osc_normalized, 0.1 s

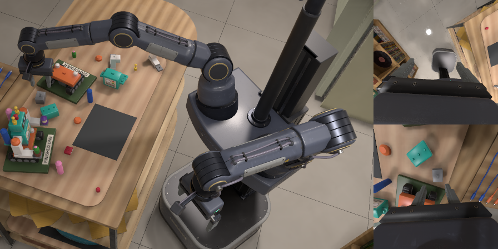R 559 -569 943, -1 0 -100, 80 -60 0, 48. L 475 198 1190, 0 0 -100, 0 -100 0, 110. Base. Camera 860 433 2237, -42 -36 -83, -79 60 13

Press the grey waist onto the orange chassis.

[0.021, 0.013, -0.042, 0.002, -0.006, -0.015, 0.13, 0.000, 0.000, 0.000, 0.000, 0.000, 0.000, -1.00, 0.000, 0.000, 0.000]
